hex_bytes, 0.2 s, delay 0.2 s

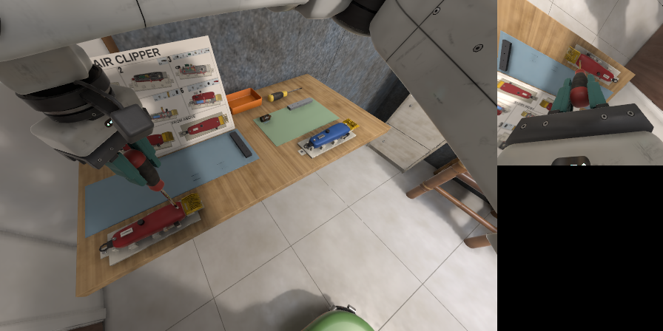R -177 233 159, 1 100 -1, -32 0 -95, 29. Base. Head -28 54. Camera 1304, 0 81 58, 100 0 0

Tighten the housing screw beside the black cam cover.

7F87F180780F80328CCBD800800800800800
